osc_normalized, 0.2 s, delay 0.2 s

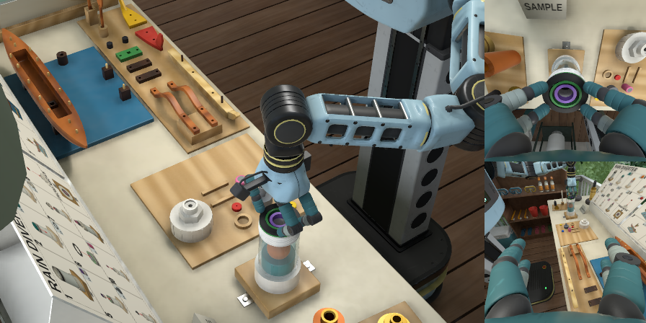R 335 -316 333, 20 89 -41, 97 -23 -2, 112, tips 19 -66 131, 19 66 131, -19 66 131, -19 -66 131. L 532 325 177, 0 0 -100, 1 -100 0, 44, tips 19 30 116, 19 -30 116, -19 -30 116, -19 30 116. Base. Camera 1013 951 1080, -39 -60 -70, -84 55 0

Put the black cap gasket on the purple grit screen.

[0.000, 0.000, 0.000, 0.000, 0.000, 0.000, -1.00, 0.000, 0.000, 0.000, 0.000, 0.000, 0.000, 0.000, 0.000, 0.000, 0.000, 0.000, 0.000, 0.002, -0.005, 0.069, 0.000, 0.002, 0.048, 0.00, 0.000, 0.000, 0.000, 0.000, 0.000, 0.000, 0.000, 0.000, 0.000, 0.000, 0.000, 0.000, 0.000, 0.000, 0.000]
